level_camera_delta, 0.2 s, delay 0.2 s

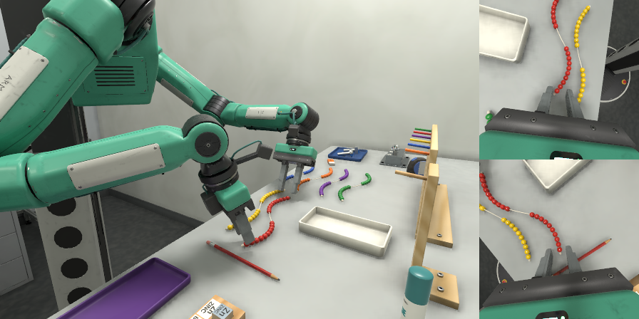R 5 279 474, 31 94 16, 41 2 -91, 27. L 131 280 706, -25 90 -37, -83 -1 55, 28. Camera 313, 0 27 96, 100 1 0

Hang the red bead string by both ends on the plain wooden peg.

R507516503500501500500 L496517495500501500500
